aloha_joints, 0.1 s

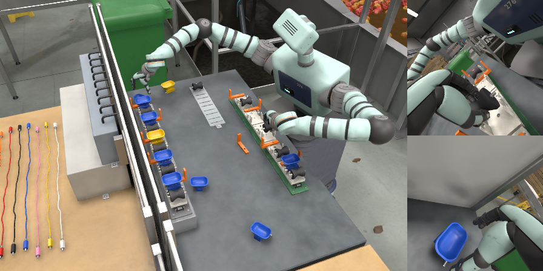R joints 125 76 -120 71 -122 84 -118, 654 -493 920, 0 0 -100, 43 -90 0, 75, tips 12 -6 104, 17 81 107, 3 84 106. L joints 117 82 -92 122 -37 60 93, 394 95 953, -14 -27 -95, 30 90 -31, 20, tips 13 -23 104, 17 -54 105, 3 -56 105. Torso joints 121. Base. Camera 1245 803 1904, -43 -59 -68, -79 61 -2
[2.049, 1.437, -1.610, 2.121, -0.654, 1.050, 1.627, 0.25, 0.013, -0.023, 0.104, 0.017, -0.054, 0.105, 0.003, -0.056, 0.105, 2.187, 1.326, -2.088, 1.240, -2.132, 1.463, -2.063, 0.93, 0.012, -0.006, 0.104, 0.017, 0.081, 0.107, 0.003, 0.084, 0.106, 0.121, 0.000, 0.000, 0.000]

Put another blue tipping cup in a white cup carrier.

[2.035, 1.381, -1.623, 2.059, -0.646, 1.127, 1.625, 0.07, 0.014, -0.045, 0.096, 0.017, -0.039, 0.100, 0.004, -0.048, 0.102, 2.138, 1.286, -2.073, 1.197, -2.117, 1.430, -2.043, 0.94, 0.012, -0.006, 0.104, 0.018, 0.084, 0.105, 0.003, 0.084, 0.106, 0.121, 0.000, 0.000, 0.000]
